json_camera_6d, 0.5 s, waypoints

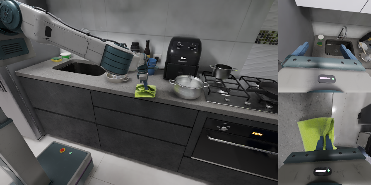R 51 -37 929, 19 81 56, -14 59 -80, 8. L -953 -736 841, 20 9 98, 96 18 -22, 110. Camera 1411, 3 -85 -52
{"right": {"position": [0.051, -0.037, 0.929], "rotation": [0.972, -0.071, -0.223, -0.140, 0.585, -0.799], "gripper": 0.008}, "left": {"position": [-0.953, -0.736, 0.841], "rotation": [0.190, -0.981, 0.048, 0.961, 0.175, -0.215], "gripper": 0.110}}

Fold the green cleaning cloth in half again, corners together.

{"right": {"position": [0.049, -0.011, 0.938], "rotation": [0.972, -0.071, -0.224, -0.142, 0.584, -0.799], "gripper": 0.005}, "left": {"position": [-0.952, -0.736, 0.840], "rotation": [0.188, -0.981, 0.052, 0.961, 0.173, -0.216], "gripper": 0.110}}
